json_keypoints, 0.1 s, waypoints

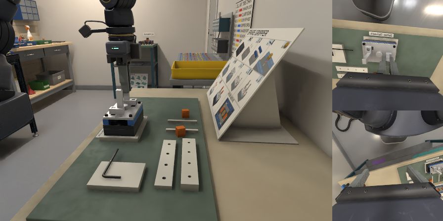R 273 -121 320, 0 0 -100, 0 100 0, 110. L 417 287 121, 1 1 -100, -22 97 1, 9. Base. Camera 693 -208 266, -29 89 -36, 95 31 -1
{"right": {"points": [273.5, -121.3, 440.5, 273.3, -186.3, 320.5, 273.3, -56.3, 320.5]}, "left": {"points": [416.4, 286.5, 240.7, 413.9, 301.5, 120.8, 420.3, 273.3, 120.6]}, "base": [0.0, 0.0, 0.000]}

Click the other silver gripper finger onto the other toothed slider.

{"right": {"points": [273.3, -121.0, 440.2, 273.1, -186.0, 320.2, 273.1, -56.0, 320.2]}, "left": {"points": [415.8, 286.3, 229.5, 413.6, 296.6, 109.6, 418.3, 277.1, 109.5]}, "base": [-0.2, -0.5, 0.000]}
